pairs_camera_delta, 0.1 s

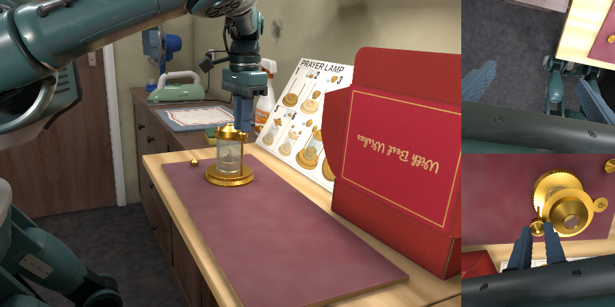R 26 -62 815, -2 95 33, -52 -29 81, 17. L -229 -289 1056, -2 94 33, 37 32 -87, 110. Base. Camera 363, 2 -94 -33

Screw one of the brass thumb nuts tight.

R: position x=+0 y=+0 z=+0 rotation rx=+0.8 ry=-27.4 rz=-9.2 | L: position x=+0 y=+0 z=+0 | base forward=+0 left=+0 turn_left=+0.0
